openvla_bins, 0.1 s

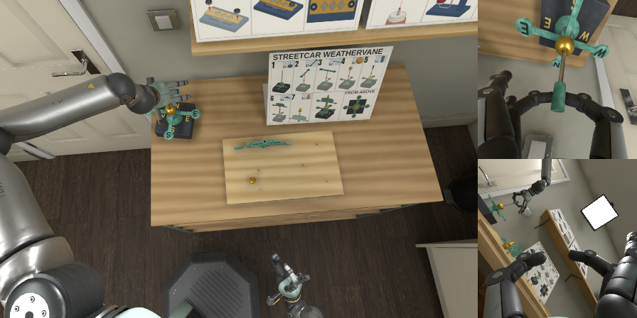R 138 333 954, -29 -87 -39, 44 23 -87, 32, tips 0 -26 129, 23 102 129, 0 24 131, -23 103 129. L -253 -224 986, 2 -29 96, -99 12 6, 9, tips 0 16 128, 23 -78 145, 0 -10 130, -23 -78 146. Base. Camera 1960, -1 -29 -96

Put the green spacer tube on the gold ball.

128 128 128 128 128 128 65 128 128 128 128 128 128 128 128 128 128 128 128 128 131 138 128 128 128 0 128 128 128 128 128 128 128 128 128 128 128 128 128 128 128
